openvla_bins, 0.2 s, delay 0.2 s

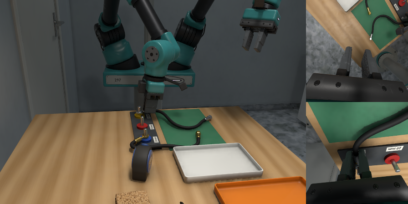R -12 21 903, -15 93 34, 22 37 -90, 11. L 294 -166 787, -29 95 4, -76 -26 60, 24. Camera 387, 2 -93 -37

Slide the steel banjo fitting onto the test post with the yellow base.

128 128 128 128 128 128 0 128 128 128 128 128 128 66
